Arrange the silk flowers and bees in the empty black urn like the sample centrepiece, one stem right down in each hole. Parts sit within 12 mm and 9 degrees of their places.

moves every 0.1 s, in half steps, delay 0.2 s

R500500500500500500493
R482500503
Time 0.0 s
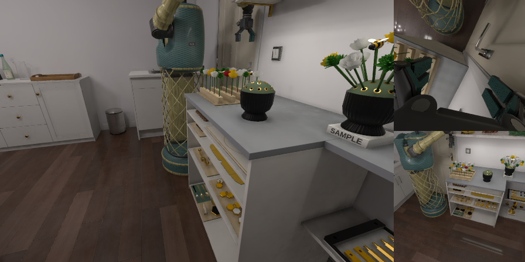C524 R593482623501600500592500539112e498396556

R455498511500500500485
R424496507
R404494498499500502493
R398492485497498501500
R398492476496496502492
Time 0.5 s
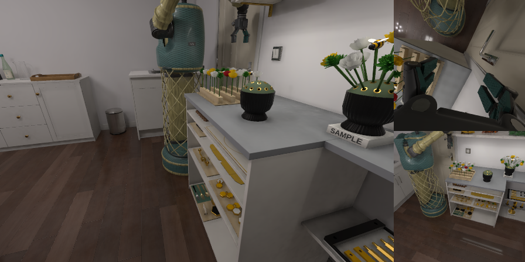C524 R578481624501600499592500539090e488392551

R400492465495496504500
R402492457494496506493e413478475
R407492449494496506500
R411490442493498505493
R420490435493498505500
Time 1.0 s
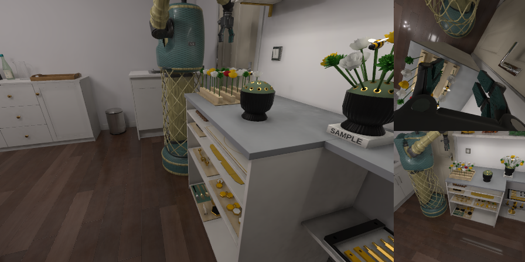C524 R551479614499600494591503542075e464387543

R424490428494496503495
R430490421494496503500
R439490414494496506500
R450490407494496506500
R464492403494496503500
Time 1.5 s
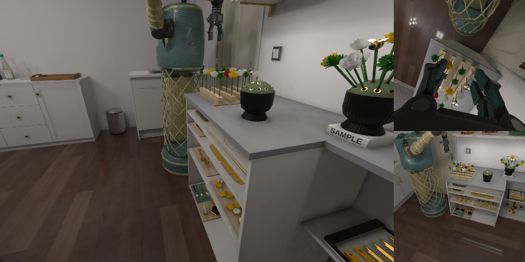C524 R531477594497599488589508545062e436388537

R476492398491496504500
R486492397491496504500
R496494407494496503500
R504494426495498501500
R506496450
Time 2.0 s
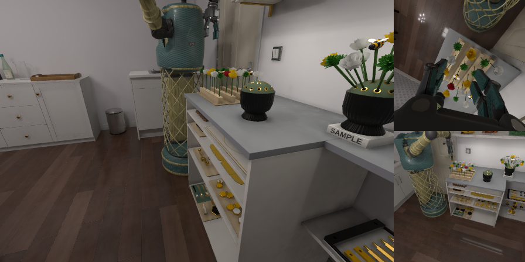C524 R524475567495598483587513547062e418393534

R505498480
hold
R502500501499500502500
R500500500
hold
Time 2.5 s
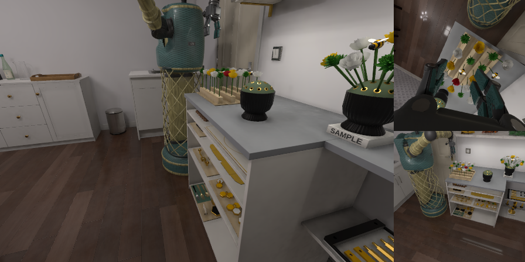C524 R525474561494598481587514547062e417394534

B500500498
B500500492
B500500484
B500500477
B500500470
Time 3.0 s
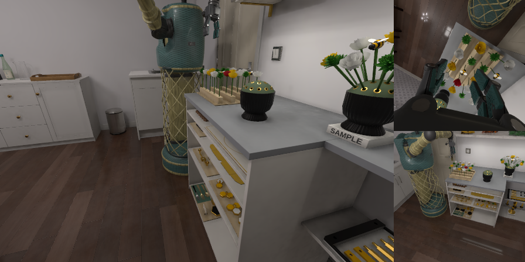C524 R522475560493598481588515545062e414393535

B500500462
R497500501 B500500455
B500500448
B500500443
R500498500 B500500437
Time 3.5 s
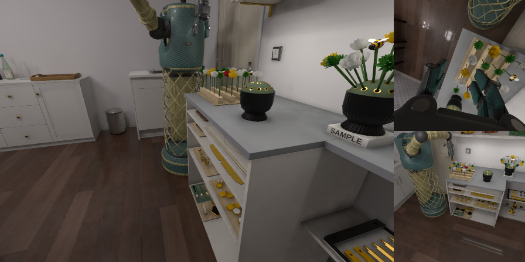C524 R502475553491598483594515531062e391394546

B500500432
B500500428
B500500424
R499500502 B500500422
B500500419
